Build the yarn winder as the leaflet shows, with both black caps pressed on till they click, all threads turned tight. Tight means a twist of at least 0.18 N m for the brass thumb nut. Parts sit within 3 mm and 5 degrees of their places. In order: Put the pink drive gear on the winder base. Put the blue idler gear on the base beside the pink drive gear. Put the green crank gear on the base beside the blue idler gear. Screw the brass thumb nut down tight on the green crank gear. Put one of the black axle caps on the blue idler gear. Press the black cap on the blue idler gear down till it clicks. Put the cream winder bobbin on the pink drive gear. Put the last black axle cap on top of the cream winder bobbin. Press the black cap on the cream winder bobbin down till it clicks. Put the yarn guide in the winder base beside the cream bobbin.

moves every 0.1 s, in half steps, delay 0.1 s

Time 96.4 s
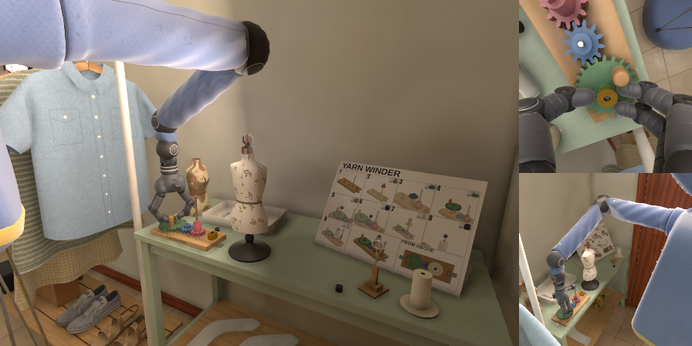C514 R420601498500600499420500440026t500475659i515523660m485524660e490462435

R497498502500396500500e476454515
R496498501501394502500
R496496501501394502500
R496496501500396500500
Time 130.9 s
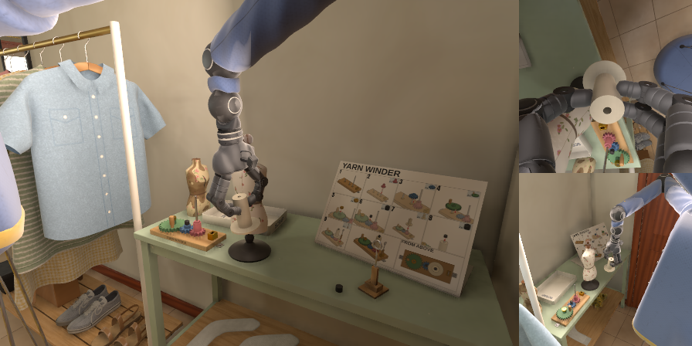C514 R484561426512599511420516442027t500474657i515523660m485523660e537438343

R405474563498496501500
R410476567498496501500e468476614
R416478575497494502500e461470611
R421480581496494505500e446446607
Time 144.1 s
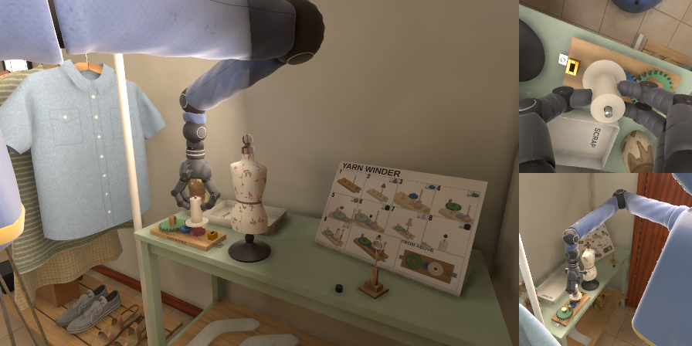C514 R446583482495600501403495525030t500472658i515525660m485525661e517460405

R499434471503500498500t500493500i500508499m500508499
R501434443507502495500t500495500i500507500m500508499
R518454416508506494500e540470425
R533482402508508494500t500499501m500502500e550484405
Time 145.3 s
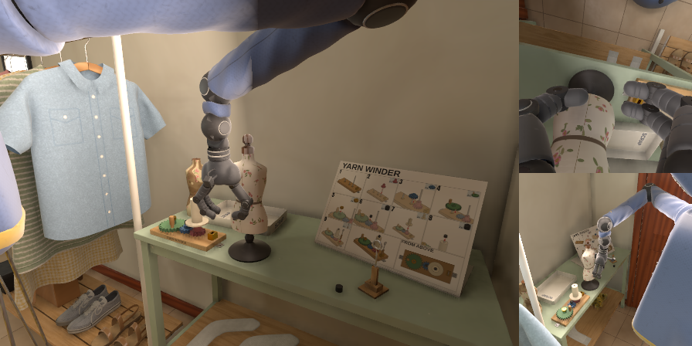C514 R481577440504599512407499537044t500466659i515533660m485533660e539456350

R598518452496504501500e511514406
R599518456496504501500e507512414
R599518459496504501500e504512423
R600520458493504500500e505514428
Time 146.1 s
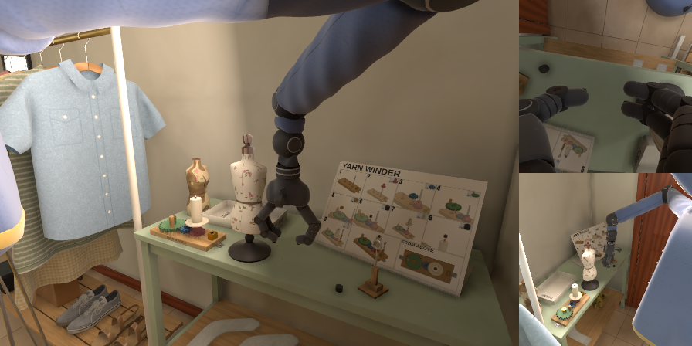C514 R524586421501600505409499542044t500466659i515533660m485533660e541460319

R599518459494506499500e499510464
R596520463494504499500e499510471
R589522466497504500500e498512484
R573520472497504500500
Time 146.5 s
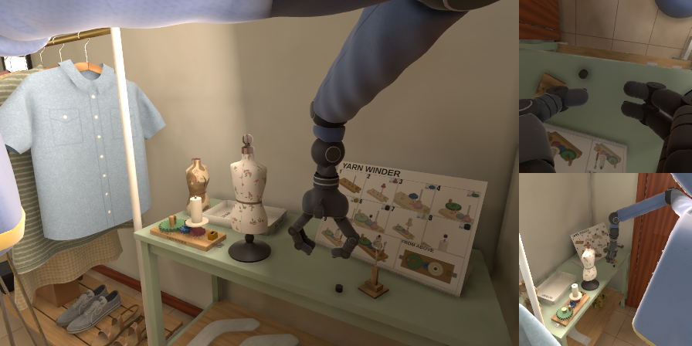C514 R542591414500600501410499545044t500466659i515533660m485533660e540461314

R545528480
R519530492
R504520499
hold
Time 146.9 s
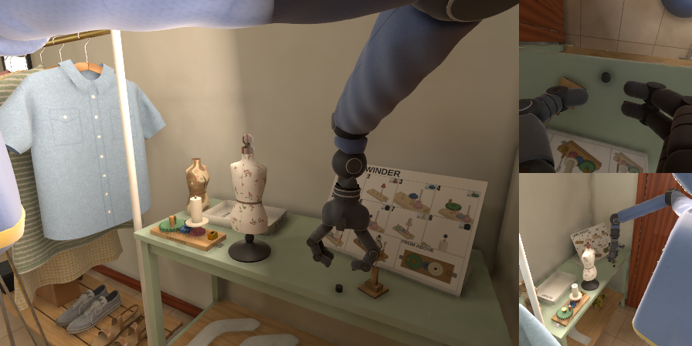C514 R551597410499600500411499546044t500466659i515533660m485533660e540464313

hold
hold
hold
hold
R497512495499502498500t500506500i500491500m500492500
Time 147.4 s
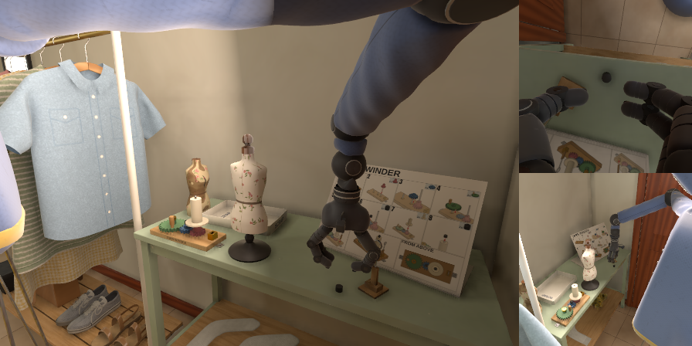C514 R552597410500600500411500546044t500466659i515533660m485533660e540464313

R495528489i500489500m500489500
R495542489t500506500i500494500
R496546491i500495500m500495500
R495544496500500500500t500502500m500497500
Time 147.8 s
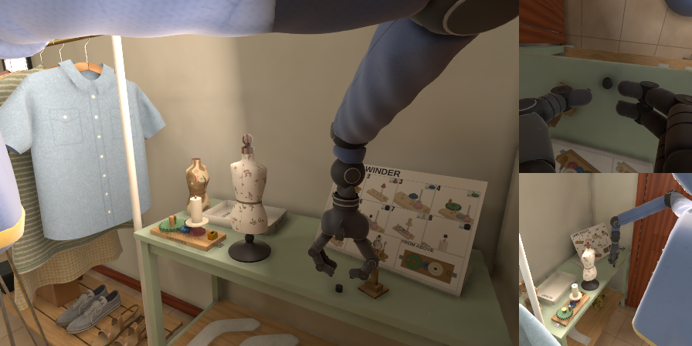C514 R551604409501600500412501547029t500472659i515524660m485523660e541468314

R496540498t500502500m500499500e503520515
R497528500t500504500
R497520500t500501499i500499499m500499500
R497508500t500503498i500496499m500496499
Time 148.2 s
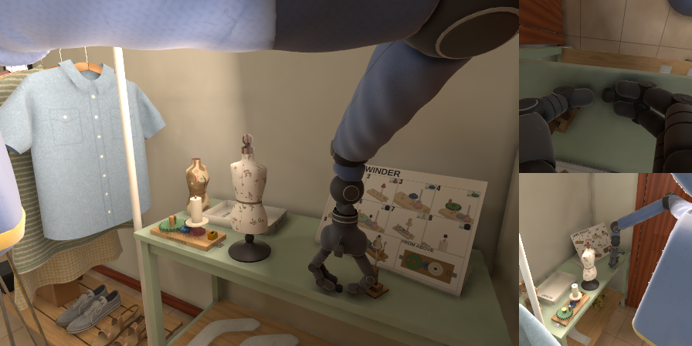C514 R551612408500600499412501547025t500475659i515522660m485522660e541471316

Rt500501500i500499500m500499500
Rt500504499i500497499m500498499
Rt500501501i500502501m500502501
hold
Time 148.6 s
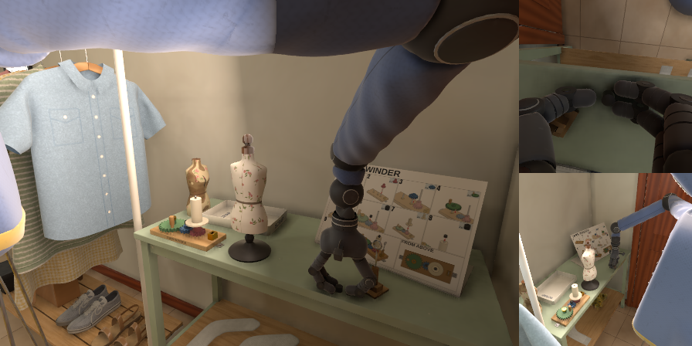C514 R551613408500600500412501547021t500477658i515520660m485520659e541472316

R497500500m500502501
R497496500
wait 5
Rt500504500i500497500m500497500
R498498501t500506500i500495500m500495500
Rm500495500
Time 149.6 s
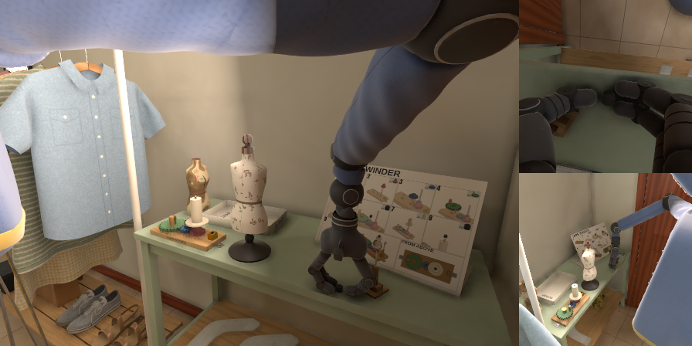C514 R551613408500600500412501547019t500479659i515520660m485520660e541472316

Rt500504500i500495500m500495500
Rt500503500i500495500m500495500
Rt500503500i500495500m500495500
Rt500498500i500495500m500501500
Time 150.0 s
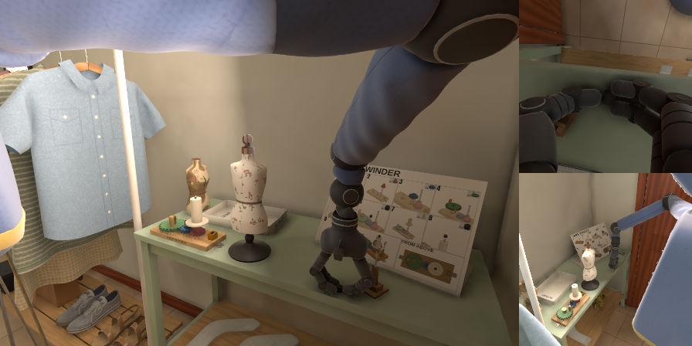C514 R551613408500600500412501547009t500484659i515514660m485515660e541472316

Ri500495500m500501500
Ri500495500
Rt500501500i500500499m500499500
Rt500503499i500500499m500498499
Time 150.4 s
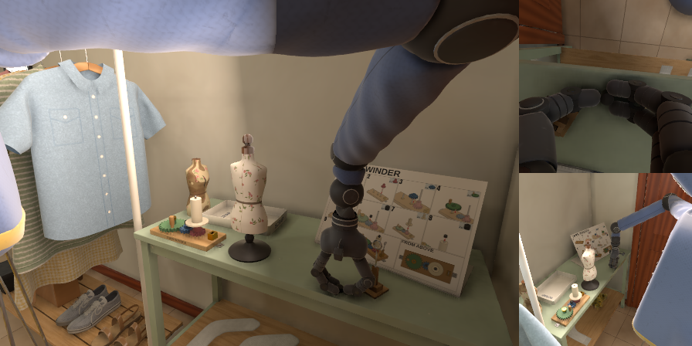C514 R551613408500600500412501547008t500482659i515510660m485515660e541472316

Rt500505497i500499498m500496498
Rt500503499i500499500m500497499
Ri500498499
Rt500502499m500497499
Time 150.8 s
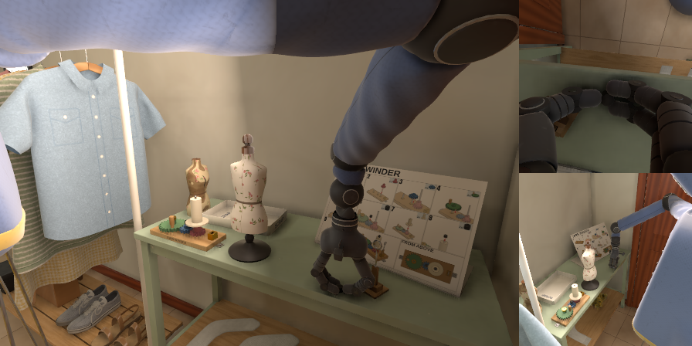C514 R551613408500600500412501547006t500484658i515510659m485515660e541472316

Rt500503499
Ri500498499
R497494500
R493476500t500503499m500496499
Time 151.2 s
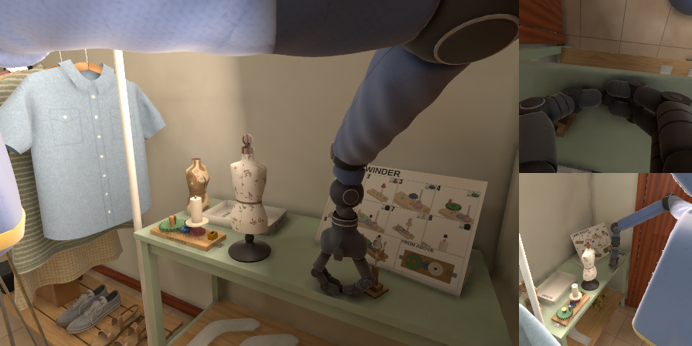C514 R551613408500600500412501547006t500484658i515510659m485514660e541472316

R483456504
R457446516i500498499
R427450528502498499500t500504498i500497499m500496498
R405456536502496499500
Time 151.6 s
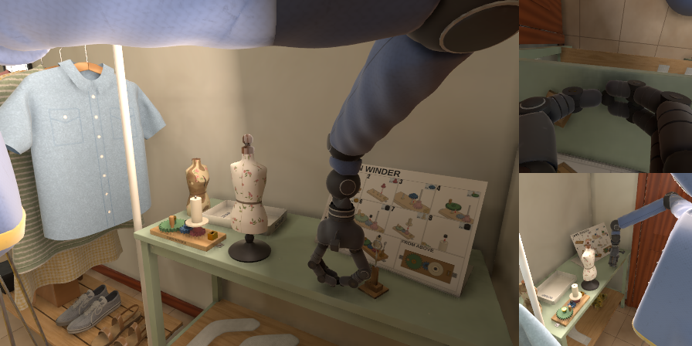C514 R547606410501600500412501547005t500484658i515510659m485514660e541469314

R399460538502496499500
R399462538502496499500t500504498m500495497e502480540
R400462539503496498500
R401462541503498498500m500495498
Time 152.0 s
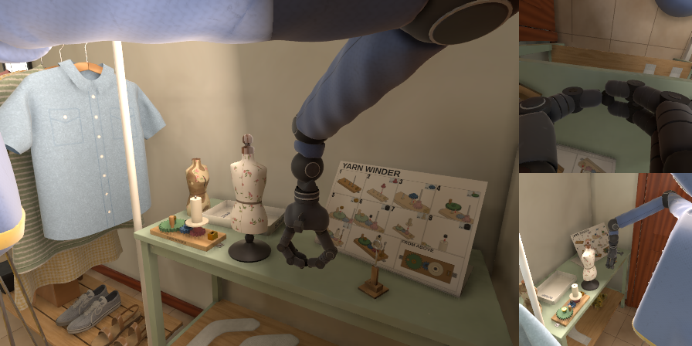C514 R525597418503600502410502544005t500484658i515509659m485514660e541464322

R399464538503498498500
R402460538505498497500e499486550
R401462541505498497500e497484558
R403462543503498498500e494484571
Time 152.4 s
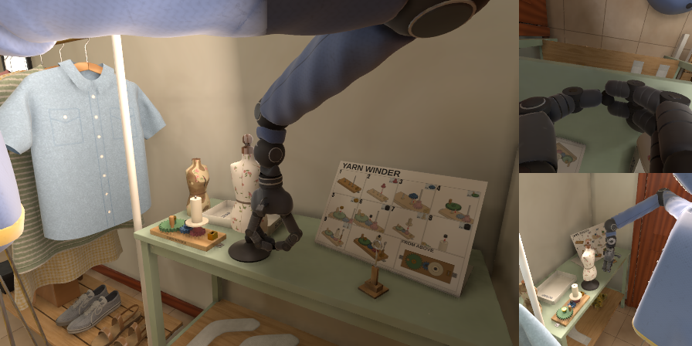C514 R507591426505600505410503543004t500484658i515509659m485514660e541463331

R401462544503498498500e494484573
R403464547503498498500e489484581
R404466549502498499500e483484593
R406468555500496500500e478484600
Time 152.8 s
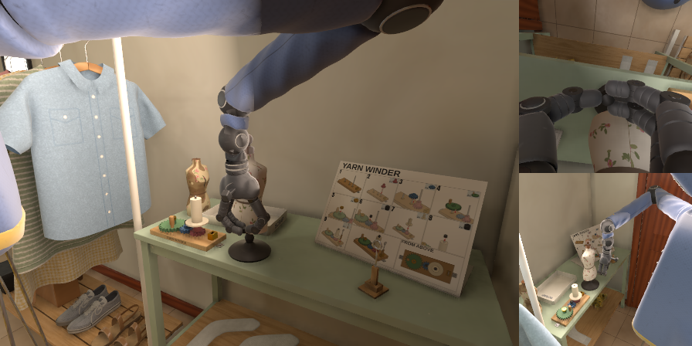C514 R487583435508599508409504542004t500484658i515509659m485514660e539458348

R410466560500496500500e470462605
R413466564498496501500e458444613
R418464568497496502500e455448606
R427464577495494503500e457470595
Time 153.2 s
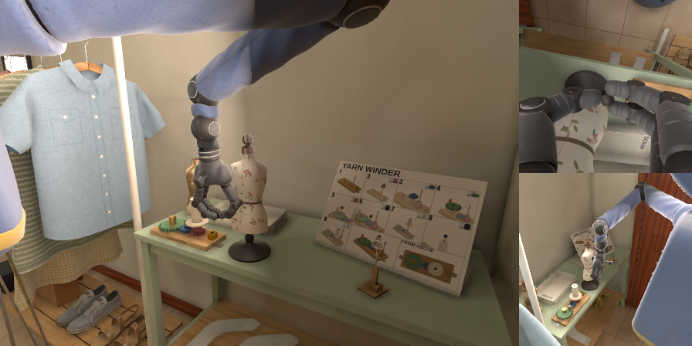C514 R467576450508599508408505539004t500484658i515509659m485514660e529447378

R436464583493494505500e458484586
R444464590495494506500e457482580
R448472592493492507500e445456581
R456480586493492505500e443458578
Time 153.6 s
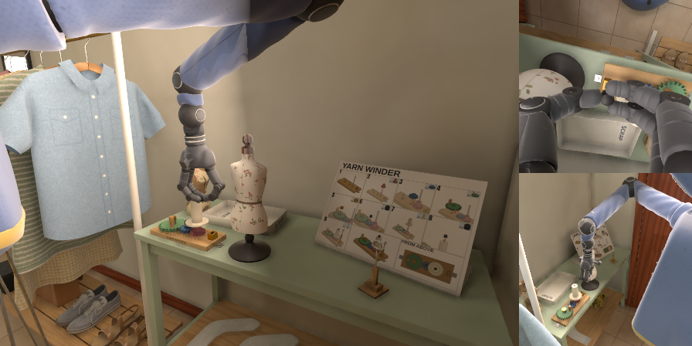C514 R454569467504600503406503535004t500484658i515509659m485514660e518441397

R463488578495494503500e452482567
R474506556496496505500e471510545
R484516536498498504500e485518528
R494514516e495518513
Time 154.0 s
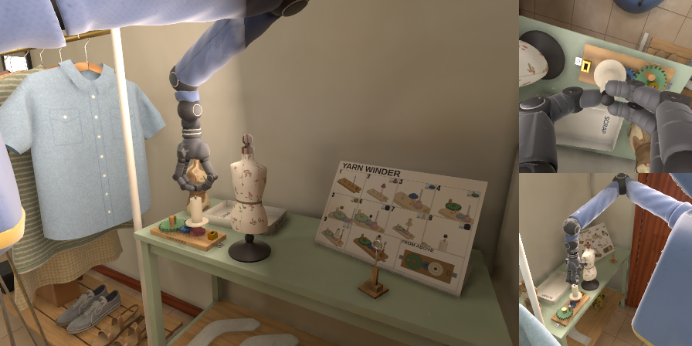C514 R447568482501600499405501531004t500484658i515509659m485514660e510439409

hold
R497498500
hold
hold
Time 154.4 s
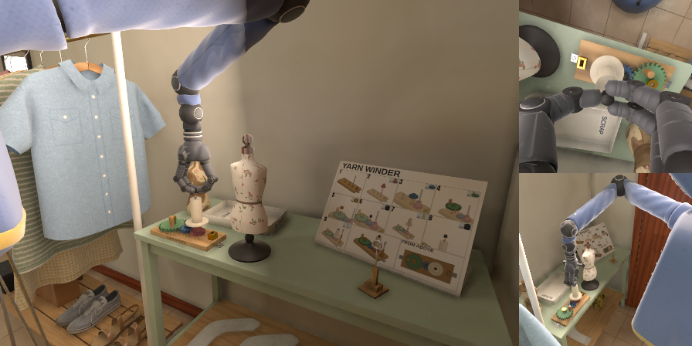C514 R447570483501600499405501531004t500484658i515509659m485514660e510440409

hold
Ri500498500m500494497
R498502497
R495504493
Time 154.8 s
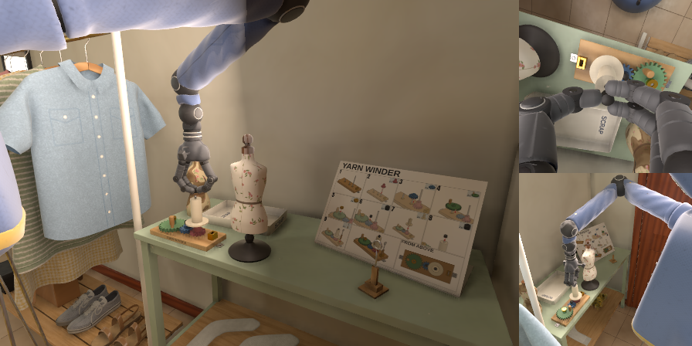C514 R447570483501600499405501531004t500484658i515509660m485514660e510440409

R495504493
R495504496499500498500
R496506498
R497508500
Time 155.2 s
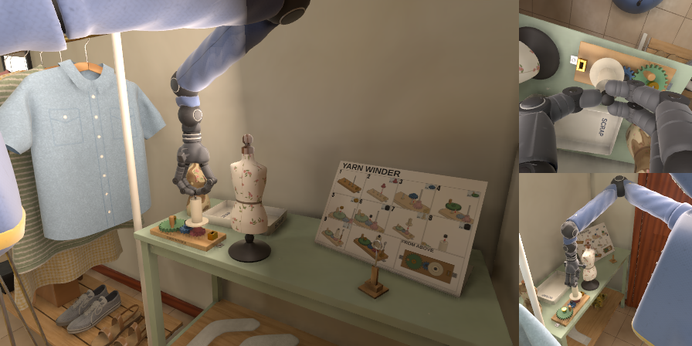C514 R446572482501600499405502531004t500484658i515509660m485514660e510441410

R497510500
R497510500
R497510500
R497506500t500503499i500500499m500496497
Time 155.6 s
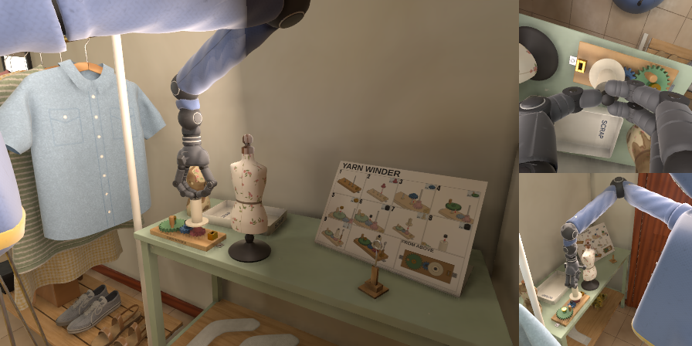C514 R446574482501600499405502531004t500484658i515508660m485514660e510442410

R497502500
R497500500
Ri500499500
hold
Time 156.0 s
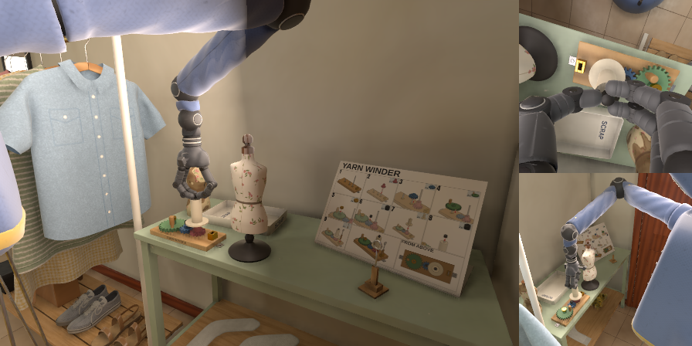C514 R446575482501600499405502531005t500484658i515509659m485514659e510443410

Rt500501500m500497499
Rt500501500i500500499m500499500
R497496500t500499500i500502500m500501500
R497492500t500497500i500503500m500503500
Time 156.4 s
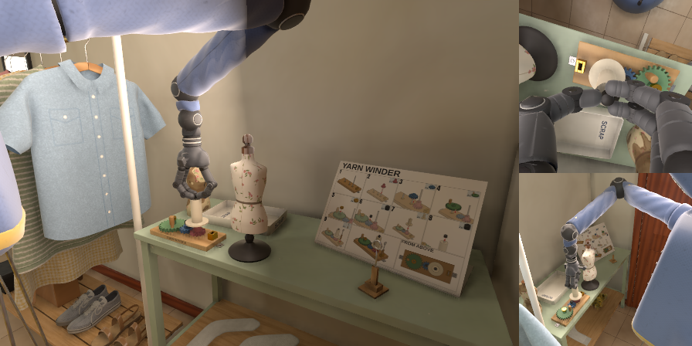C514 R446574482501600499405502531006t500484659i515509659m485515660e510443410

R496486501t500496500i500505500m500504500
R496478501t500494500i500510500m500506500
R491476501t500496500i500510501
R485478503t500498500i500507501m500502500
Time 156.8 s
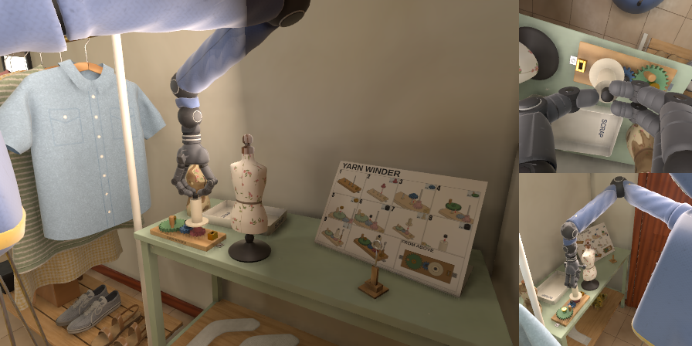C514 R446572482501600499405502531016t500479659i515516659m485519660e510442410

R477484506
R476494507
R479502508
R486510505
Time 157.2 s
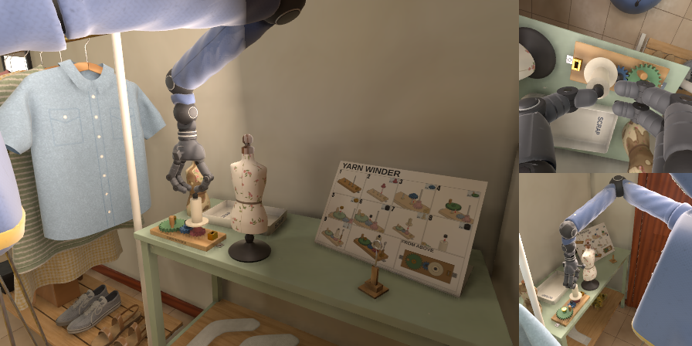C514 R442570483501600499405502531020t500478659i515520660m485520660e509440411

R491512501
R497516500
R497520500e501514504
R494522499e499516506
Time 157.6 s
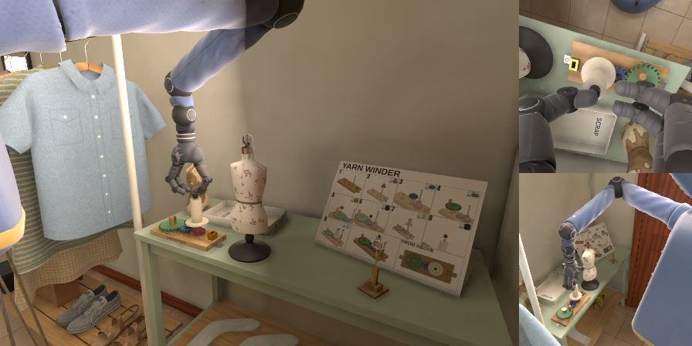C514 R442572484502600499405502531019t500479656i515520660m485520660e507442413

R493522500t500499504e502520503
R493522500t500499505e506520498
R493516500t500499506
R493502500t500498507
